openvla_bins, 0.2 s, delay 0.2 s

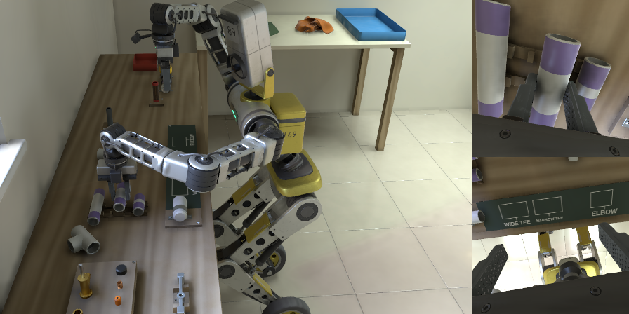R -225 -248 1586, -2 85 52, -20 -51 84, 110. L -352 120 1516, -2 86 52, 100 -3 9, 32. Base. Camera 953, 2 -85 -52

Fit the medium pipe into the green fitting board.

128 128 128 128 128 128 255 159 119 142 128 128 128 0 128 128 128
